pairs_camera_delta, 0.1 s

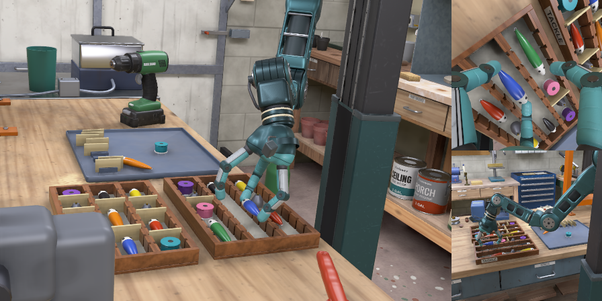R 33 94 1101, -45 88 14, -70 -45 56, 82, tips 0 -50 152, 40 23 152, -44 25 152. Base. Camera 490, 8 -95 -30

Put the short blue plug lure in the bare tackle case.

position x=+2 y=+10 z=-6 rotation rx=-0.1 ry=-2.0 rz=-0.2 grip=-3 thumb thumb_x=+0 thumb_y=+2 thumb_z=+0 index index_x=+1 index_y=+0 index_z=+0 middle middle_x=+3 middle_y=-2 middle_z=+0 | base forward=+0 left=+0 turn_left=+0.0
